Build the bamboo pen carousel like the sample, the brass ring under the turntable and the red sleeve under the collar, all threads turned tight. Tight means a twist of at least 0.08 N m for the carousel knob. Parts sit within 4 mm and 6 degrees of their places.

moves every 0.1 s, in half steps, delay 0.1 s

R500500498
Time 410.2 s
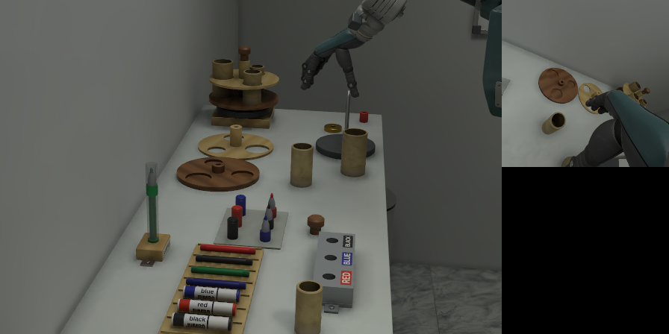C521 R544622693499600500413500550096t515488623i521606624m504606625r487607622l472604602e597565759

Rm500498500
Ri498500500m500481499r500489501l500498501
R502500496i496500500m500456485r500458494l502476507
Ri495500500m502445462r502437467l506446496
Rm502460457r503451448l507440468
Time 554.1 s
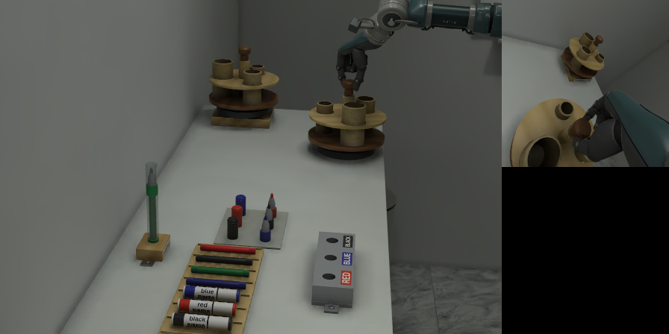C521 R562635753498600501439498579017t517526625i514572626m506545570r490542562l479540556e660589712

Rt497497500i501503500
Rt490499500i508501500
Rt483504500i515496500
Rt482508499i517492499
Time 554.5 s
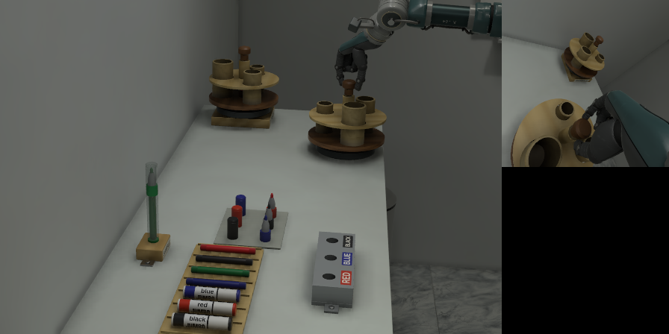C521 R562635752498600501439498579020t507524625i523573626m506545570r490542562l479540556e660589712

Rt489510499i511491499
Rt500512500i501489499
Rt510515499i493485497
Rt514517498i490482495
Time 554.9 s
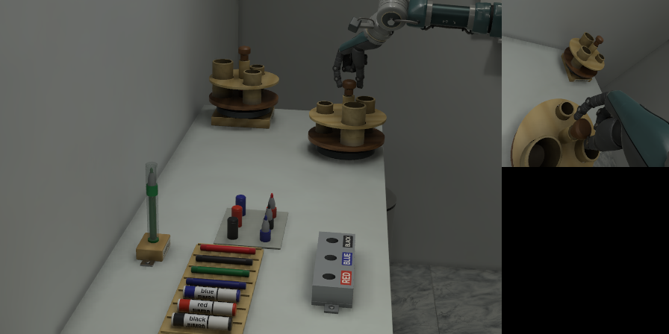C521 R562635752498600501439498579004t498535624i532564626m506545570r490542562l479540556e660589712

Rt516510499i492486496
hold
Rt515511498i492486495
Rt514512496i491485494
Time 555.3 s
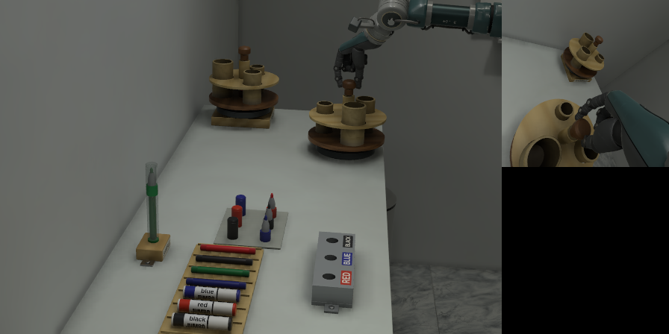C521 R562635753498600501439498579007t503533625i530565626m506545570r490542562l479540556e660589712

Rt515514495i491485494
Rt515515494i492483494
Ri493482494
Rt511519493i495481494
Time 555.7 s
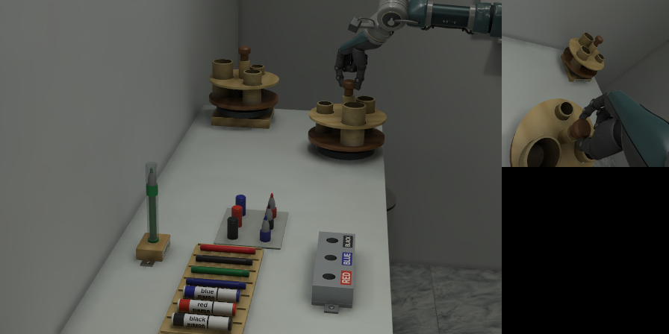C521 R562635753498600501439498579014t513528625i519569626m506545570r490542562l479540556e660589712

Rt508520493
Rt501499499i498501500
Rt499496499i499505500
Rt498496500i500504500
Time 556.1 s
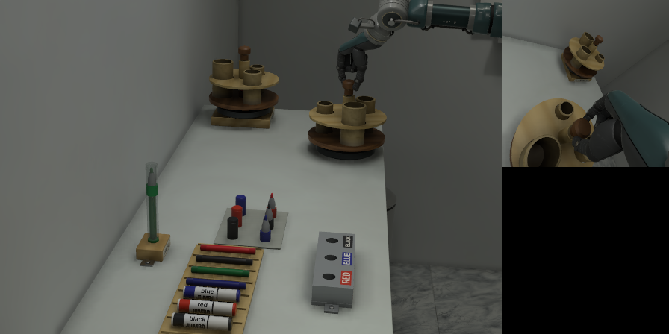C521 R562635753498600501439498579018t517526624i514572626m506545570r490542562l479540556e660589712

Rt493498500i505502500
Rt486502500i513498500
Rt482507500i517493500
Rt485509500i515492500
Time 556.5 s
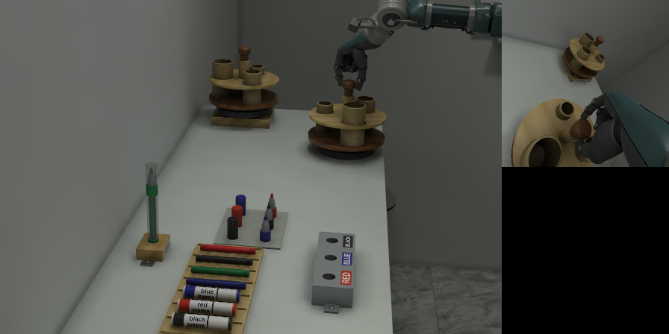C521 R562635752498600501439498579017t503526625i527571626m506545570r490542562l479540556e660589712

Rt495511500i505490499
Rt507514499i496486497
Rt514517498i491483495
Rt516510499i491486496
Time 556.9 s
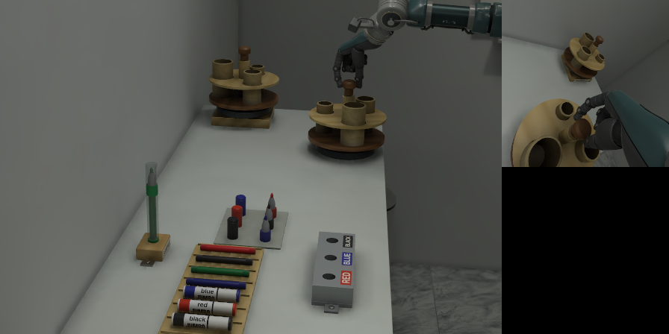C521 R562635752498600501439498579003t499536624i533563625m506545570r490542562l479540556e660589712

hold
Rt515510498i491486495
Rt514512496i491485494
Rt514514495i491485494
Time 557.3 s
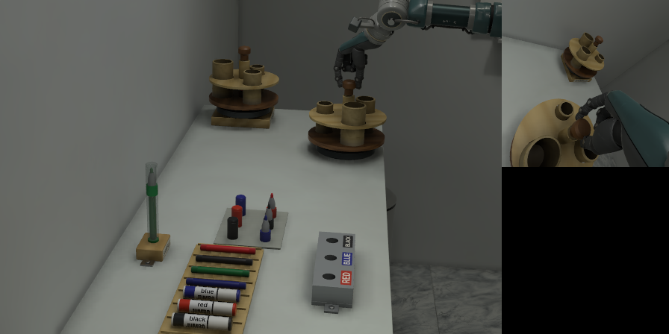C521 R562635753498600501439498579009t505531625i528566626m506545570r490542562l479540556e660589712

Rt514515495i492484494
Rt513517494i493483494
Rt512519493i495482494
hold
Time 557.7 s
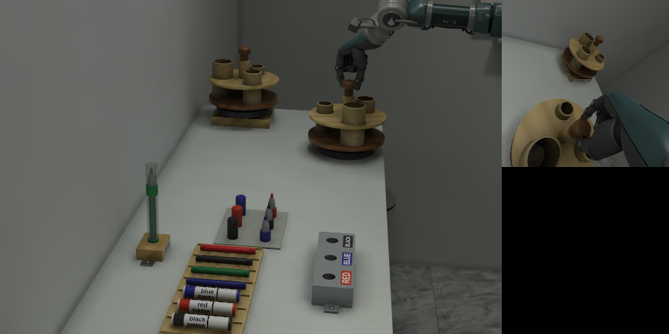C521 R562635753498600501439498579014t514528625i517570626m506545570r490542562l479540556e660589712

Rt502500499i497500500
Rt500497499i499503500
Rt500496500i499504500
Rt496497500i503503500
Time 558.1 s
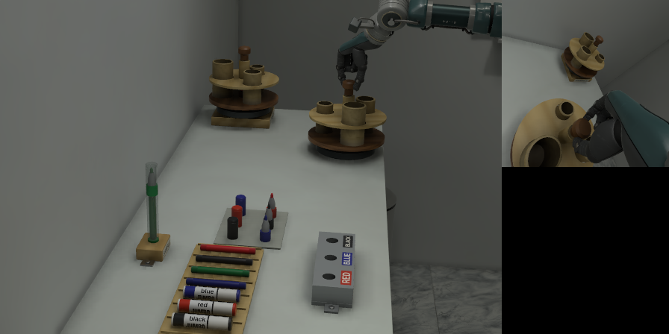C521 R562635752498600501439498579019t517525624i514573626m506545570r490542562l479540556e660589712

Rt489500500i510500500
Rt483505500i516495500
Rt483509500i516492500
Rt491510500i509491500
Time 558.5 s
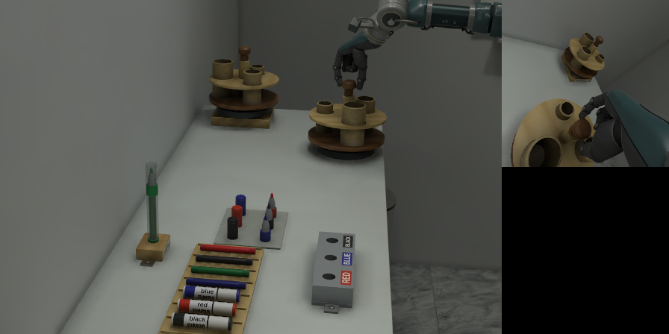C521 R562635752498600501439498579015t499527625i531569626m506545570r490542562l479540556e660589712

Rt502513499i499488498
Rt512516499i492484496
Rt513516498i490483495
Rt515510499i491486495
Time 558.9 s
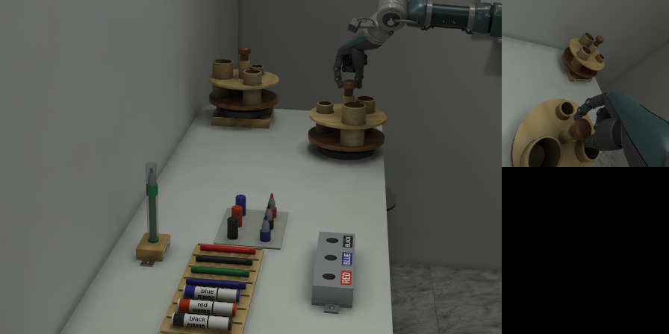C521 R562635752498600501439498579003t499536624i532563626m506545570r490542562l479540556e660589712

Rt515510498i492486495
Rt515511497i492486494
Rt515513496i492485494
Rt514514495i491485494
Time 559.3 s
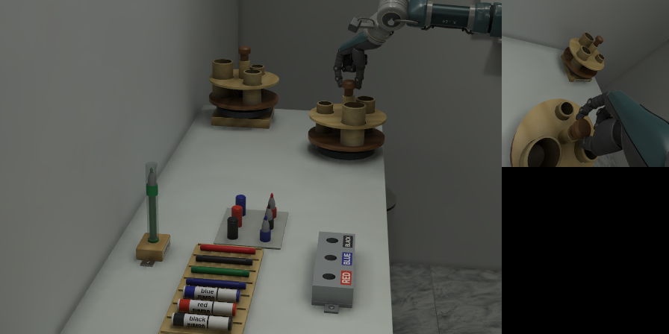C521 R562635753498600501439498579010t505531625i527567626m506545570r490542562l479540556e660589712

Rt514516494i492484494
Rt513518493i494482494
R502498496i496481495
Rt508520493i499481495
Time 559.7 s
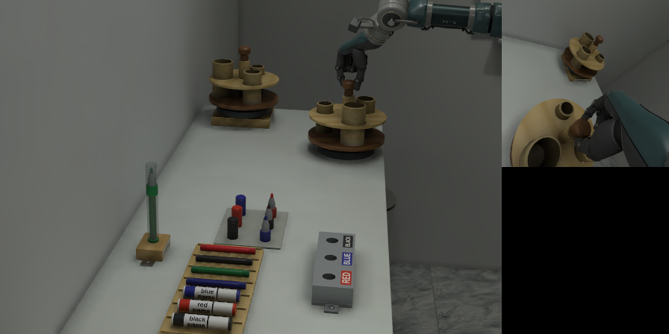C521 R562635753499600501439498579015t516527625i516570626m506545570r490542562l479540556e660589712

Rt501498499i498502500
Rt499495500i499505500
Rt497496500i501504500
Rt491498500i507502500
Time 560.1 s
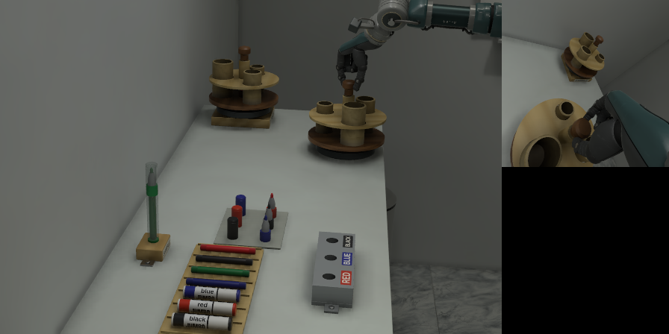C521 R562635752498600501439498579020t516524624i514574626m506545570r490542562l479540556e660589712

Rt484503500i514497500
Rt482508500i517493500
Rt487510500i512491500
Rt498512500i503489499
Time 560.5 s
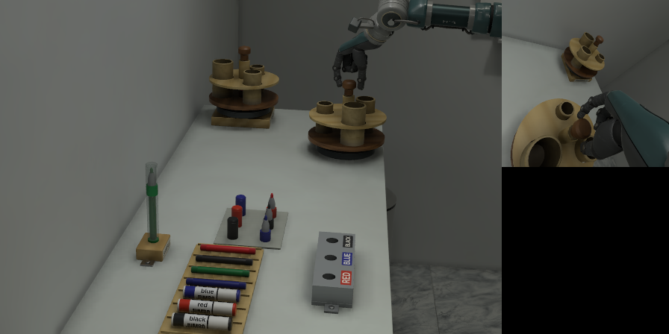C521 R562635752498600501439498579012t496529625i532568626m506545570r490542562l479540556e660589712

Rt509515499i494485497
Rt514517498i491483495
Rt516510499i492486495
Ri492487495
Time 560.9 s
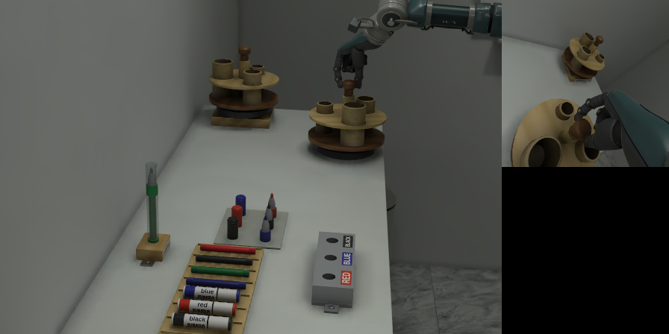C521 R562635753498600501439498579003t500536624i531564626m506545570r490542562l479540556e660589712

Rt515510498i491486495
Rt514512496i491485494
Rt514513495i491484494
Rt515515494i492484494
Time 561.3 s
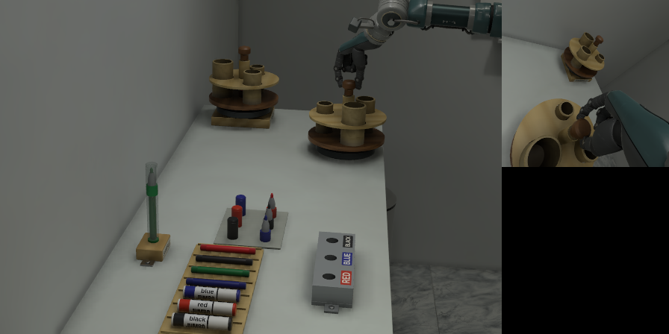C521 R562635753498600501439498579011t506530625i525567626m506545570r490542562l479540556e660589712

Rt514517494i493483494
Ri495482494
Rt509520494i498481495
Rt502500499i498501500
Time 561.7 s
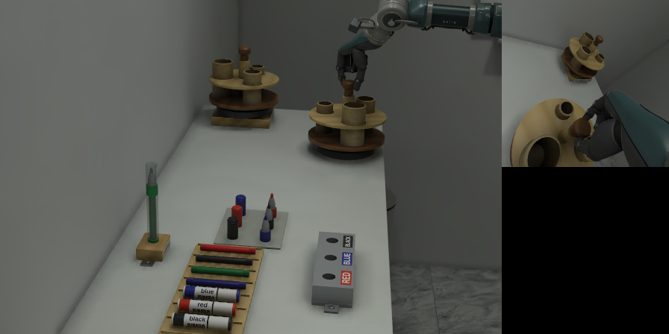C521 R562635753499600501439498579015t516527625i514570625m506545570r490542562l479540556e660589712

Rt500496499i499504500
Ri500504500
Rt495497500i504502500
Rt488501500i512499500
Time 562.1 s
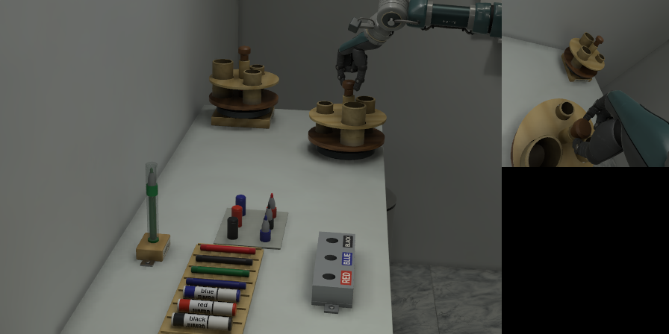C521 R562635752498600501439498579021t515524624i515574626m506545570r490542562l479540556e660589712

Rt483506500i517494500
Rt484509500i516492500
Rt493510500i507491499
Rt505513500i497487498
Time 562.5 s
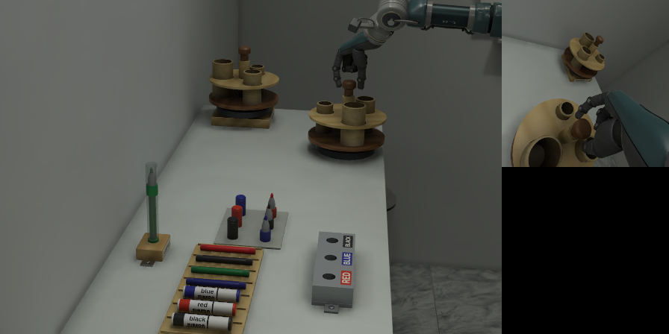C521 R562635752498600501439498579009t496531624i534566626m506545570r490542562l479540556e660589712

Rt513517498i491483495
Rt515511499i491486496
Rt515510499
Rt514510498i491486495
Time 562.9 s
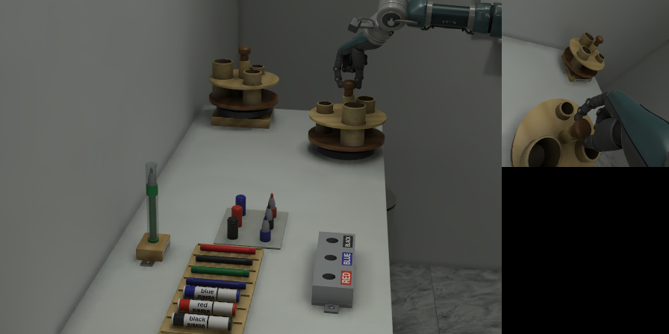C521 R562635753498600501439498579006t501534625i531564626m506545570r490542562l479540556e660589712

Rt514512497i491486495
Rt514513496i491485494
Rt515515495i492484494
Rt514517494i493483494
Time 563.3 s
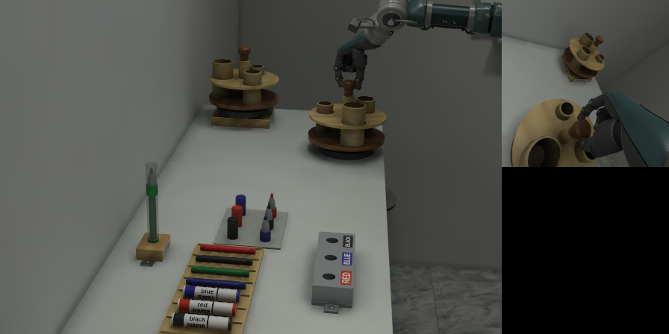C521 R562635753498600501439498579013t508529625i523568626m506545570r490542562l479540556e660589712

Rt512519493i494482494
Rt510520493
Rt503500499i497500500
Rt500498499i499503500
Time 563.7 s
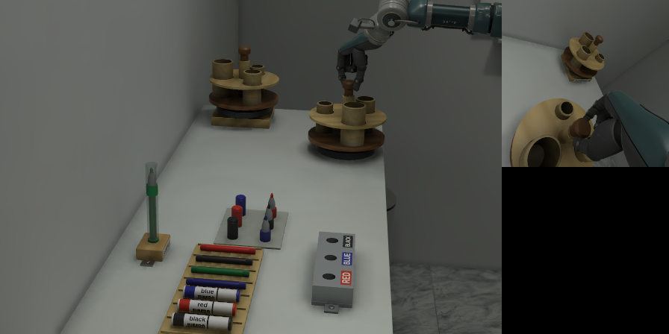C521 R562635753498600501439498579015t517527625i514570626m506545570r490542562l479540556e660589712

Rt500496499i500505500
Rt498497500i502503500
Rt491499500i509500500
Rt483504500i515496500
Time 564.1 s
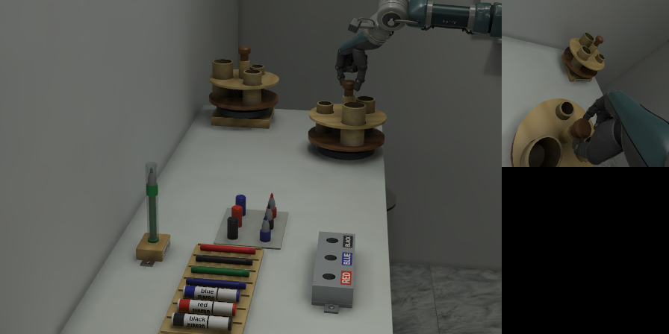C521 R562635752498600501439498579021t513523624i518574626m506545570r490542562l479540556e660589712

Rt482508500i517492500
Rt488510500i510491500
Rt500512500i501489499
Rt511516499i493485496
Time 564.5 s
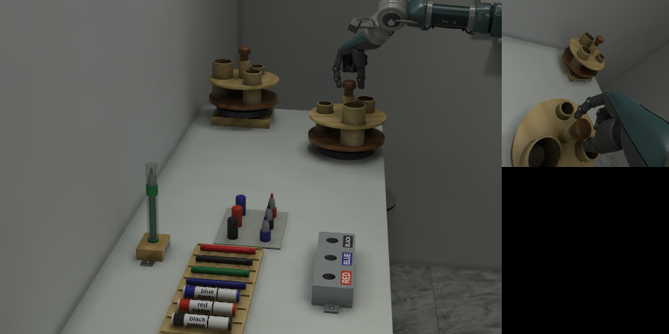C521 R562635752498600501439498579006t496533624i533564626m506545570r490542562l479540556e660589712

Rt514517498i490483495
Rt515510499i491486495
hold
Rt515511498i492486495
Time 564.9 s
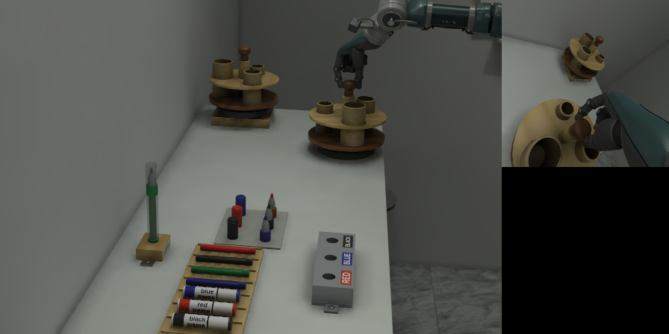C521 R562635753498600501439498579007t501533625i530565626m506545570r490542562l479540556e660589712

Rt515513496i492485494
Rt515514495i491485494
Rt515516494i492483494
Rt514517494i493482494
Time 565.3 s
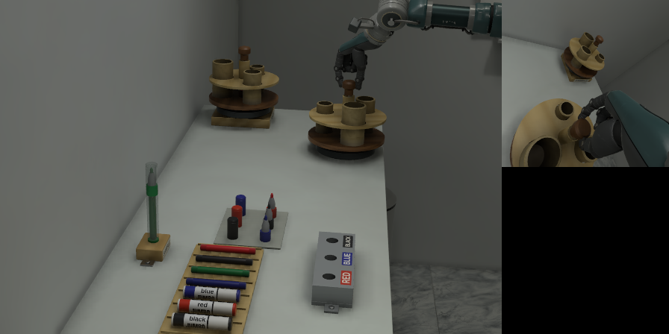C521 R562635753498600501439498579012t507529625i521569626m506545570r490542562l479540556e660589712

Rt514518494
hold
Rt506499500i498502500
Rt505496500i498505500
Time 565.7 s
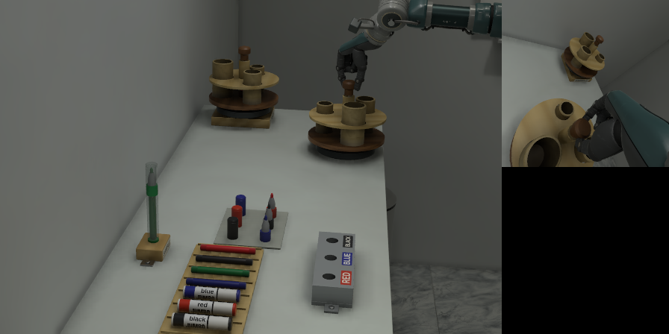C521 R562636753499600501439498579015t512527625i515570626m506545570r490542562l479540556e660589712

Rt504495500i499505500
R500498496t496497500i505502500
Rt487502500i513498500
Rt482507500i517493500
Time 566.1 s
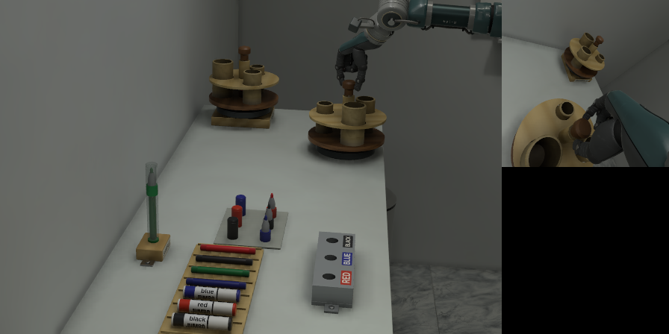C521 R562635752498600501439498579021t510523625i521573626m506545570r490542562l479540556e660589712

Rt484509499i514492500
Rt495511499i505490499
Rt507515499i496486497
Rt514517498i491483495
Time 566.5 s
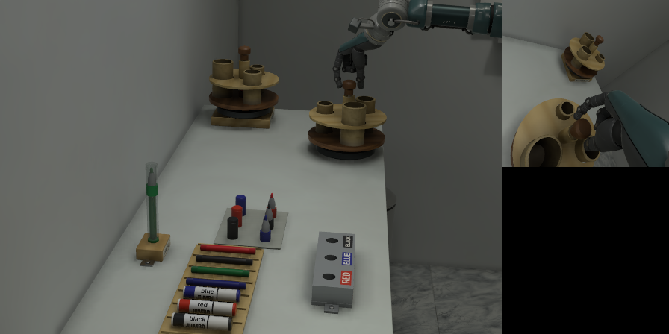C521 R562635752498600501439498579004t498535624i533563625m506545570r490542562l479540556e660589712

Rt515510499i491486496
Rt515509499
Rt515510498i491486495
Rt516510498i490486495
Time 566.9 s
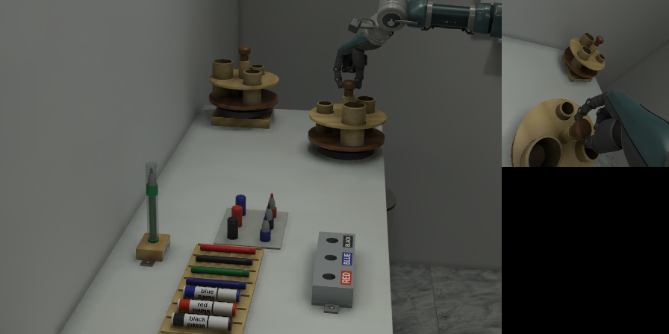C521 R562635752498600501439498579004t499536624i531564626m506545570r490542562l479540556e660589712

Rt517511497i490486494
Rt520512496i491486494
Ri493484494
Rt519513495i494483494
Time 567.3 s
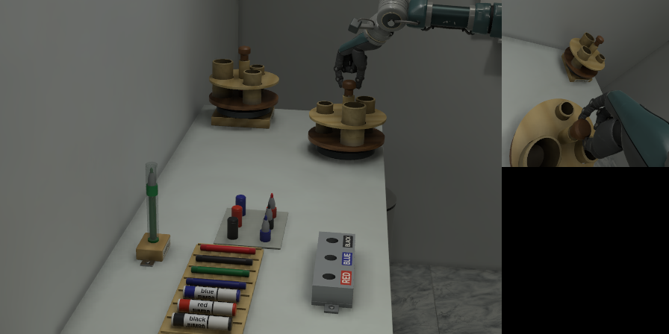C521 R562636753498600501438498579007t503534623i522568626m506545570r490542562l479540556e660589712

Ri496482495
Rt510511496i499484495
Rt507502499i500494498
Rt507491501i499505500
